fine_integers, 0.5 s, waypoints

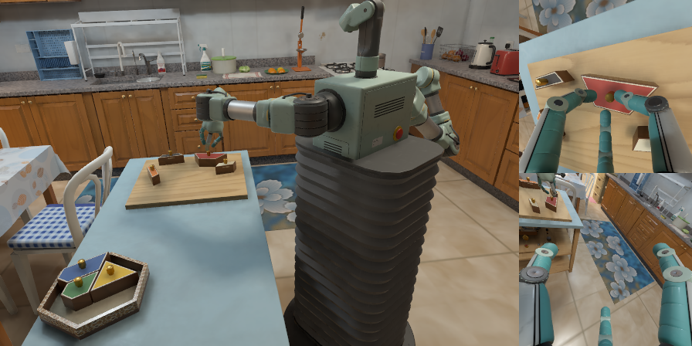R 287 -418 293, 86 31 -40, 30 -95 -9, 142, tips 0 -82 147, 71 41 147, -71 41 147. L 697 182 113, 37 12 -92, -16 -97 -19, 30, tips 0 23 146, 20 -12 146, -20 -11 146. Base. Camera -600 888 665, 72 -55 -43, -62 -78 -4
28714,-41824,29257,-24263,-2958,-15592,14210,0,-8198,14661,7075,4082,14672,-7070,4081,14674,69691,18234,11324,-29209,2924,-5367,3031,0,2340,14630,2006,-1155,14644,-1984,-1150,14646,0,0,0

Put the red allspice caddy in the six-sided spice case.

28736,-41845,29244,-24255,-3011,-15681,14210,0,-8180,14669,7068,4079,14675,-7068,4079,14675,69601,18514,11287,-29207,2924,-5363,3011,0,2347,14628,2010,-1169,14640,-2008,-1176,14657,1,4,0
